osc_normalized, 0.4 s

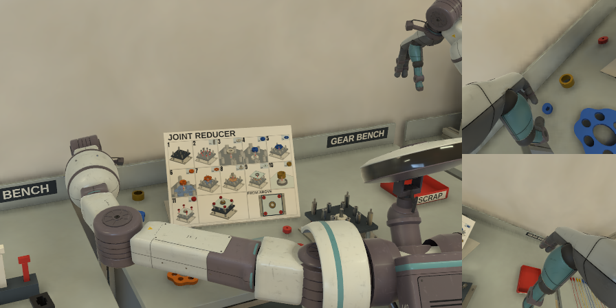R 720 -221 459, 0 0 -100, 100 0 0, 119, tips 21 -13 152, 30 130 154, 6 130 155. L 858 722 33, 2 0 -100, -100 7 -1, 21, tips 24 -30 133, 25 -87 135, 8 -54 93. Base. Camera -960 575 959, 91 -14 -39, -14 -99 2

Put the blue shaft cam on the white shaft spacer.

[0.000, 0.000, 0.000, 0.000, 0.000, 0.000, -1.00, 0.000, 0.000, 0.000, 0.000, 0.000, 0.000, 0.000, 0.000, 0.000, 0.059, -0.087, -0.171, -0.002, -0.001, 0.028, 0.65, 0.000, 0.000, 0.000, 0.000, 0.000, 0.000, 0.000, 0.000, 0.000, 0.000, 0.000, 0.000]
